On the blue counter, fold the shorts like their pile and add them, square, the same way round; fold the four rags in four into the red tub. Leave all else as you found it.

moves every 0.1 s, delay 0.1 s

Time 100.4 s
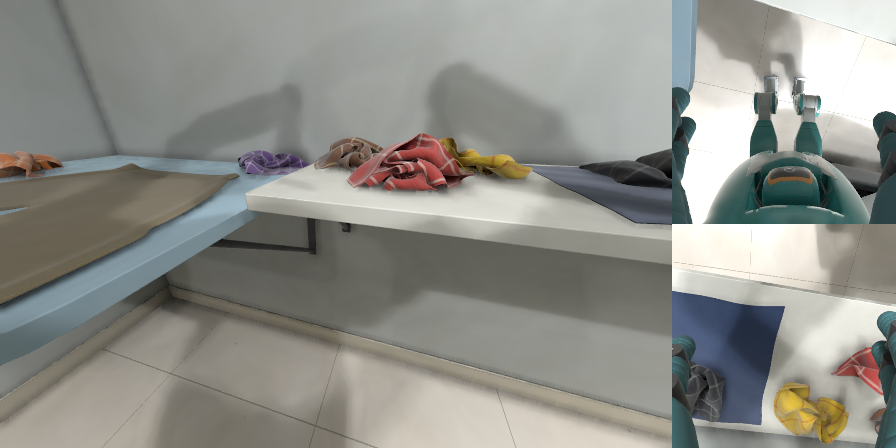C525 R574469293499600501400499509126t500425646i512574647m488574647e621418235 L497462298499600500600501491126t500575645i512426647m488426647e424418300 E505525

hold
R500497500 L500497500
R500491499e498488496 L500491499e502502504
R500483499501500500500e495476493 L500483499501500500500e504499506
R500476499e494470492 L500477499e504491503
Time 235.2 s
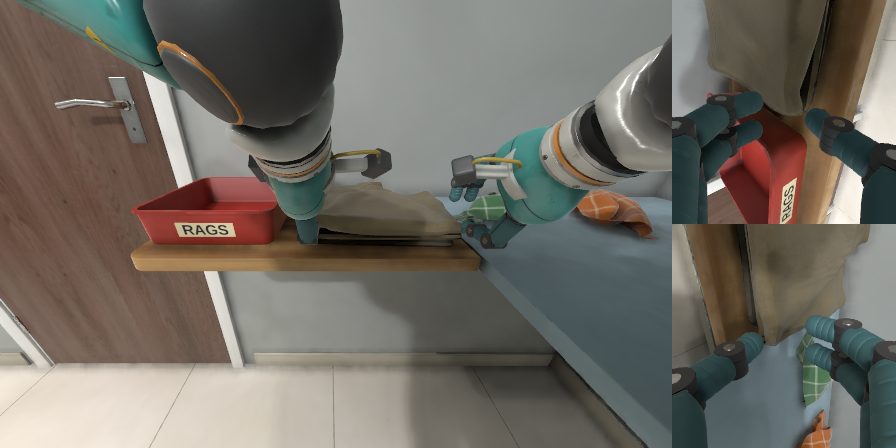C525 R544528320500563578500422563030t500476645i512523646m488523646e618480265 L488528320500564577500577436030t500524646i512477647m488477646e422461293 E500525

R498481504491500499500e497478508 L492480503491500500500
R498481504491500500500 L492481503491500500500
R499485503492500500500 L494485503493500500500
R499489502495500500500 L496489502495500500500
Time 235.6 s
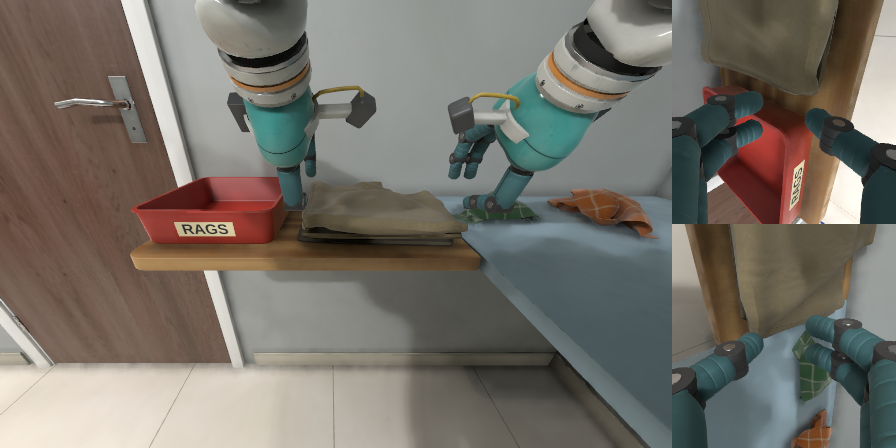C525 R543518321500574567500433574030t500476645i512523646m488523646e617469268 L484518321500574567500567426030t500524646i512477647m488477646e413451290 E500525

R499495501497500500500 L498495501
hold
R500500500
hold
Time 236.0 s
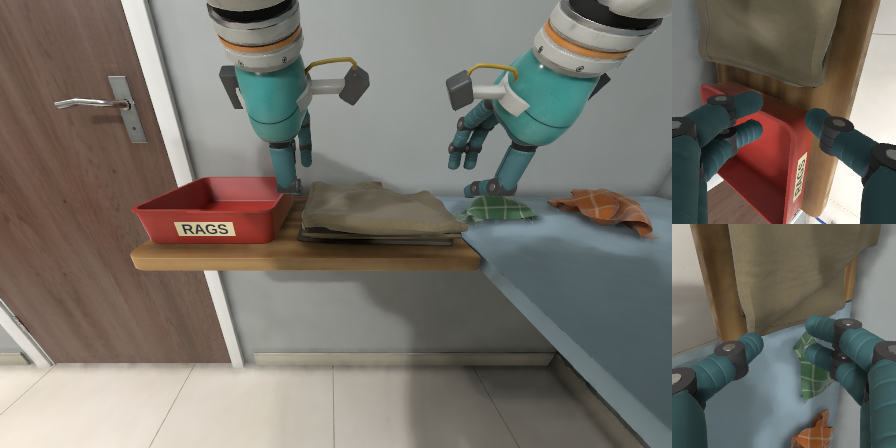C525 R543516322500577564500436577030t500476645i512523646m488523646e616468268 L483516321500577564500564423030t500524646i512477647m488477646e412449289 E500525

E502500
E518499
E548497
E582494
E609492
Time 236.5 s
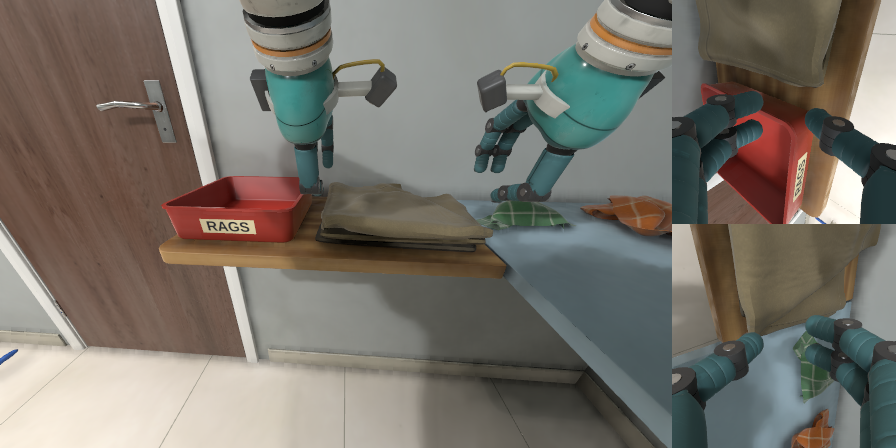C525 R550516318504577564505436577030t500476645i512523646m488523646e619468260 L491517322505576564495564424030t500524646i512477647m488477646e418450295 E507525

E621492
E616492
E594494
E559496
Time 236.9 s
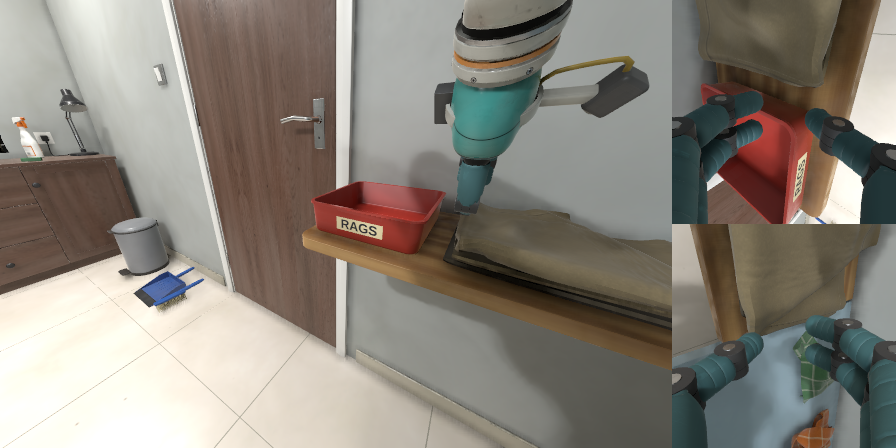C523 R591515288533577555540436566030t500476645i512523646m488523646e625466205 L540515319534576555460564435030t500524646i512477647m488477646e463448330 E535523

hold
hold
hold
hold
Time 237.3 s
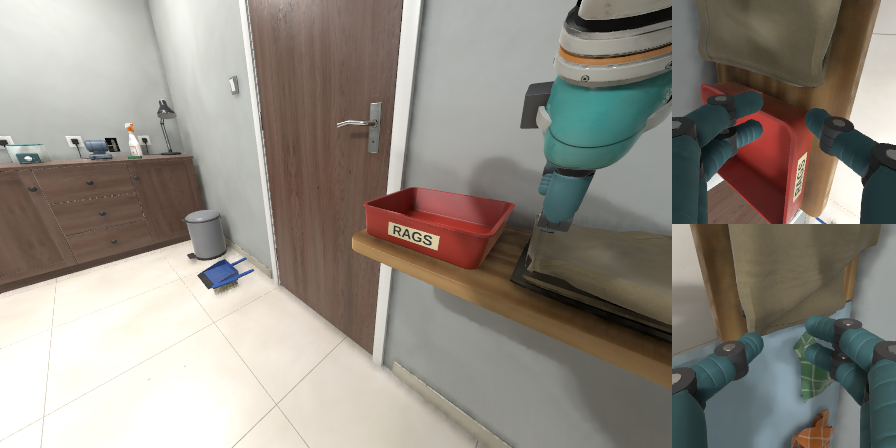C522 R602517268544577546553436556030t500476645i512523646m488523646e618469179 L559518309545576546447564445030t500524646i512477647m488477646e486451336 E544522

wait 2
R498495507499500501500t500496500i500504500m500504500 L495496505498500502500t500503500i500497500m500497500
R496490515498500502500t500487500i500512500m500512500 L490492510495500504500t500512500i500488500m500488500
R494485523497500502500t500480500i500520500m500520500 L486487515493500506500t500520500i500480500m500480500
R492481529497500503500t500475500i500525500m500525500 L482484518491500508500t500525500i500475500m500475500
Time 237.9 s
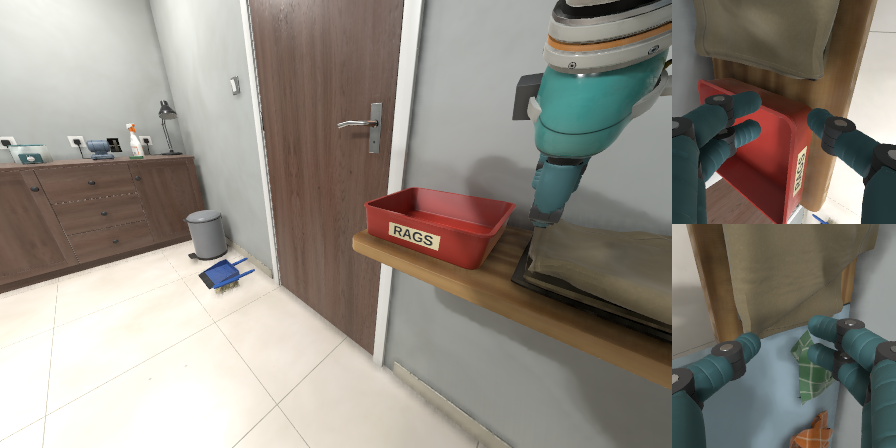C522 R601515271543578545554438556038t500472645i512527647m488527647e617469182 L557516311542579544445561443037t500528646i512474647m488473646e482449337 E544522

R491478532497500504500t500473500i500527500m500527500 L480483519491500509500t500527500i500472500m500473500
R492478532496500504500t500473500i500523500m500524500 L480483520491500509500t500527499i500472499m500477500
R492479532496500504500t500476500i500524499m500525499e492487536 L481483520490500509500t500522500i500476500m500476500
R491479532496500504500 L480483520490500509500t500514500i500484499
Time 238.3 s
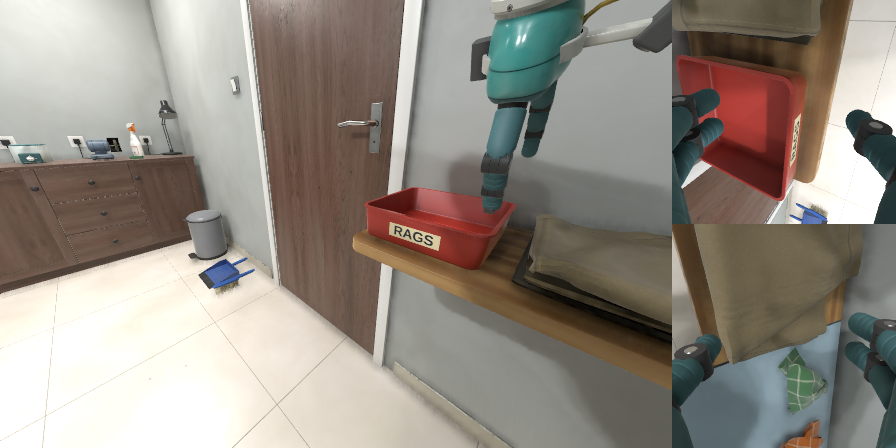C522 R598506284539583541558444559100t500441646i512557647m488557647e616466198 L548509319531589532438545436099t500559646i512442647m488443647e468443340 E544522

R492479531496500504500t500493500i500510499 L480483520491501509500m500490499
R492479531496500504500t500497500e494495518 L480484520491501509500t500505499e481492499
R492479532496500503500t500499499e484488534 L480484520491500509500t500503499
R492478533496501503500e482485535 L480484520491500509500
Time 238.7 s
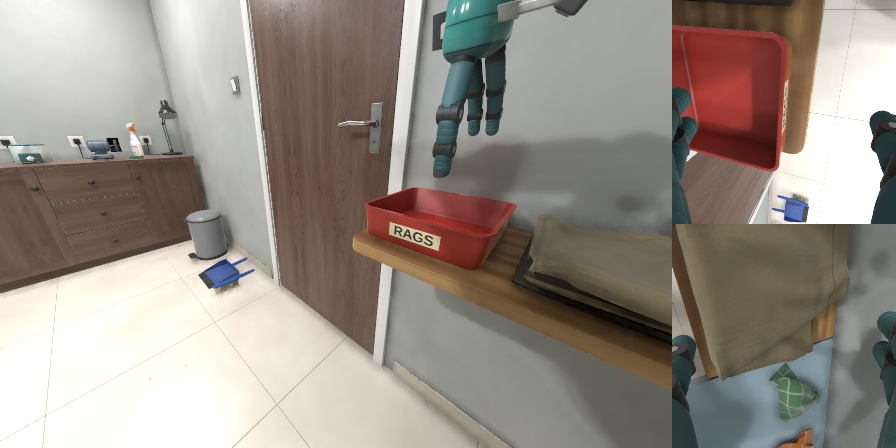C522 R594497298532588535561452563126t500425646i512574646m488574646e611461213 L539502327519597518433526431126t500574646i512427647m488427647e457440340 E544522

R491480532496501504500e480487533 L480485520491500510500
R492478530497500503500 L482483519491500509500
R493483524498500502500 L485487515493500507500
R496490517498500502500 L488493511495500505500
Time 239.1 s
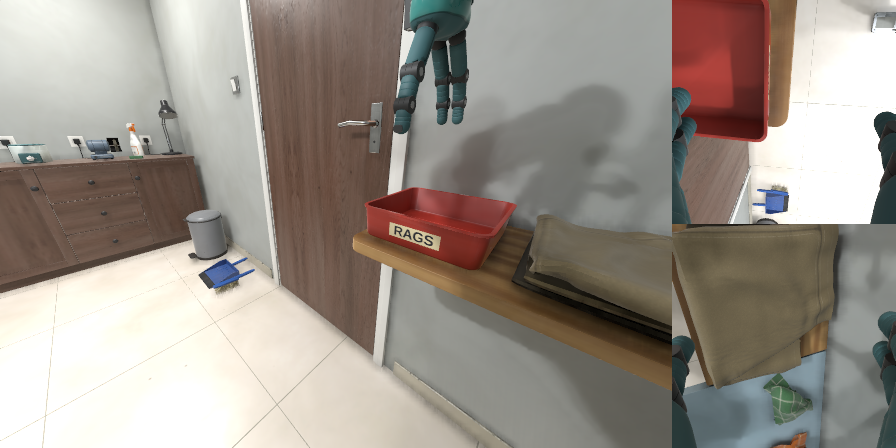C522 R590488312528591530564459565126t500425645i512574646m488574646e602454228 L530494336505600504430506428126t500576645i512427647m488426646e453439340 E544522

R498494509 L494495506498500503500
hold
hold
hold
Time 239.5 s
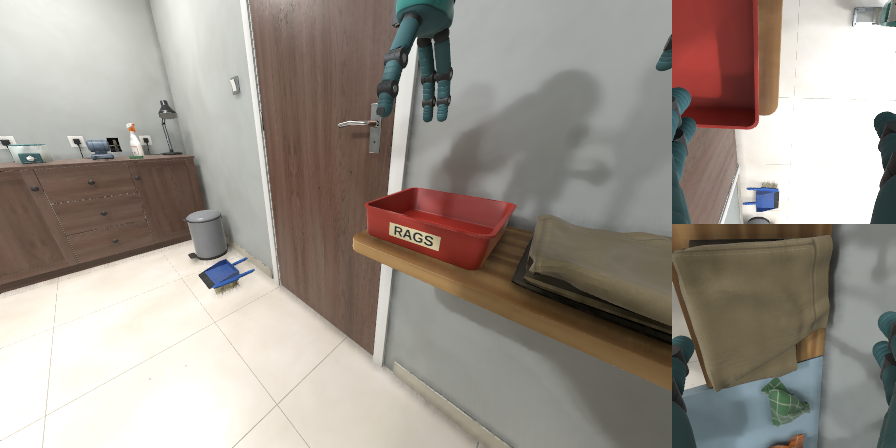C522 R588485316526592528565462566126t500425645i512574646m488574646e598453233 L527492339500600499430500428126t500576645i512426647m488426646e452439340 E544522

hold
B501501495
B503502487
R501500501 B505503478
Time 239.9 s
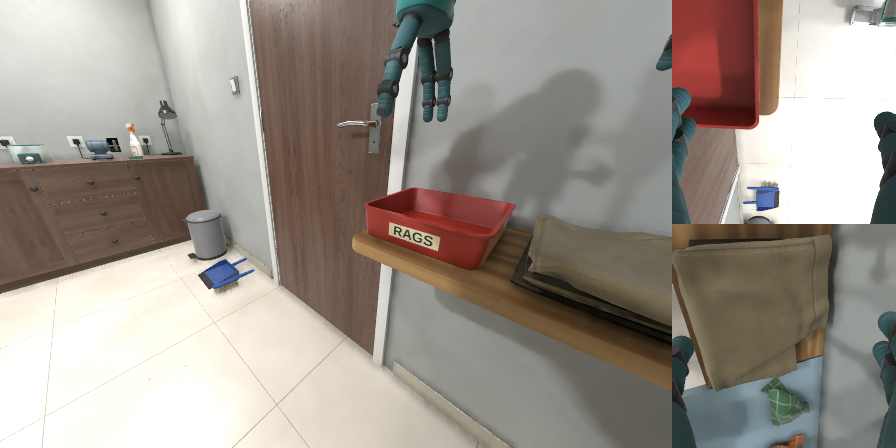C522 R589485316526592528565462566126t500425645i512574646m488574646e598453232 L527492339500600500430500429126t500576645i512426647m488426646e453439340 E544522

B507504470
B509506462
B511507454
B512508446
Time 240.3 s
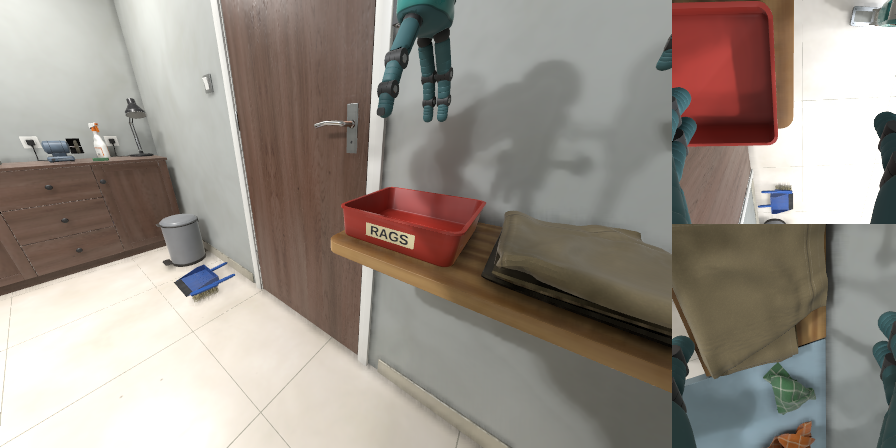C522 R590484316527592528566462565126t500425645i512574646m488574646e598452232 L529491339500600500429500430126t500576645i512426647m488426646e454438342 E544522

B514508440
B515509434
B516510430
B517510426
